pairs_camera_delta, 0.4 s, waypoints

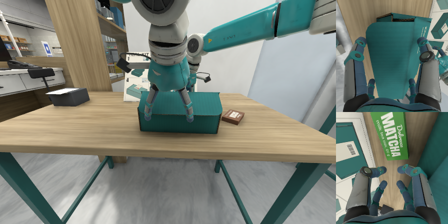R 56 -78 527, -23 69 68, -71 36 -60, 36, tips 0 -25 123, 25 0 123, 0 24 123, -25 0 123. L 5 -30 300, 3 53 85, -66 -62 42, 126, tips 0 73 123, 73 0 123, 0 -73 123, -72 0 123. Base. Head -4 24. Camera 211, 0 -91 -41

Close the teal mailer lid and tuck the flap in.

R: position x=+0 y=+0 z=+0 grip=+1 thumb thumb_x=+0 thumb_y=+0 thumb_z=+0 index index_x=+0 index_y=+0 index_z=+0 middle middle_x=+0 middle_y=+0 middle_z=+0 ring ring_x=+0 ring_y=+0 ring_z=+0 | L: position x=+1 y=-13 z=+15 rotation rx=+4.1 ry=+0.0 rz=-0.1 thumb thumb_x=+0 thumb_y=+0 thumb_z=+0 index index_x=+1 index_y=+0 index_z=+0 middle middle_x=+0 middle_y=+0 middle_z=+0 ring ring_x=+1 ring_y=+0 ring_z=+0 | base forward=+0 left=+0 turn_left=+0.0
